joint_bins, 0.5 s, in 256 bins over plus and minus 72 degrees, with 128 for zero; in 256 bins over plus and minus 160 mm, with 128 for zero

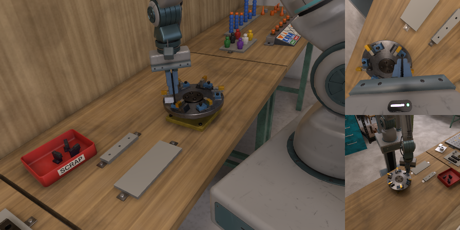R joints -9 34 -14 113 14 35 21, 522 -13 134, -1 0 -100, 56 83 0, 4. Torso joints 579. Base. Camera -51 444 525, 66 -51 -55, -66 -75 -10

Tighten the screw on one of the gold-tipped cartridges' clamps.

118 130 115 129 140 130 169 0 128 128 128 128
